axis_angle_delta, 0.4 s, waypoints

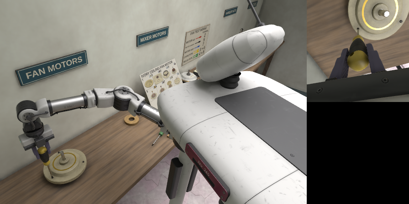R 516 573 224, 1 1 -100, 30 -95 -1, 33. Base. Camera -200 433 919, 73 -38 -57, -43 -90 5

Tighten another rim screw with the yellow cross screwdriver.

position: 0.1 0.1 -0.4; rotation: 0.01 0.00 -1.00 50.9; gripper: 2.4
